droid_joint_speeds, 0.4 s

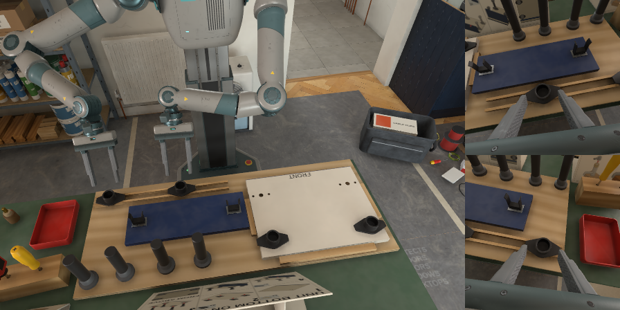R joints 23 74 -55 124 31 -54 -121, 520 -410 947, 55 4 -84, 6 -100 -1, 68. L joints 52 -3 -90 101 16 -102 -88, 519 -156 947, 59 -3 -81, -4 -100 0, 68. Torso joints 875. Base. Camera 1227 -32 1749, -68 7 -73, 13 99 -3

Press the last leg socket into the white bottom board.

[0.02, -0.14, -0.03, -0.20, -0.05, 0.05, -0.08, 0.47, -0.03, 0.01, -0.03, -0.20, -0.03, 0.21, -0.03, 0.47, 0.000, 0.000, 0.000, 0.000]
